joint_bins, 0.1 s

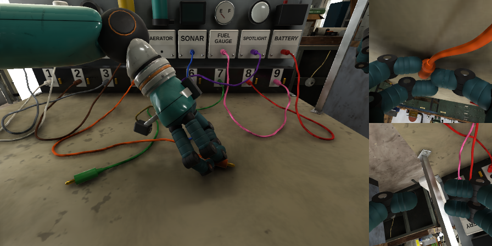R joints 27 66 6 133 47 -83 -26, 501 -345 130, 68 0 -74, 28 93 25, 25, tips 0 -21 129, 12 21 131, -12 21 131. L joints 77 42 -63 99 97 -60 -127, 404 -56 8, -27 -61 -74, 96 -22 -16, 0, tips 0 9 128, 12 -16 130, -12 0 127. Torso joints 415. Base. Head 0 29. Camera 191 0 192, 88 0 -48, 0 -100 0

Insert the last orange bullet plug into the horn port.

128 128 128 128 128 128 128 50 128 128 128 128 128 128 128 128 128 130 129 130 131 129 126 131 0 128 128 128 128 128 128 128 128 128 128 128 128 128 128 128
